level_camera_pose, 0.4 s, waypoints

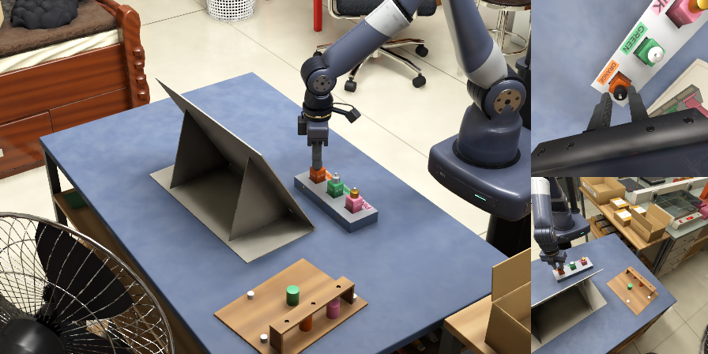R 112 1064 1594, 1 100 0, -3 0 -100, 27. Base. Camera 1150, 0 57 82, 100 1 0
R528766649501600500497500400027 B500500500

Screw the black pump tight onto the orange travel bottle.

R528766649501600500496500400000
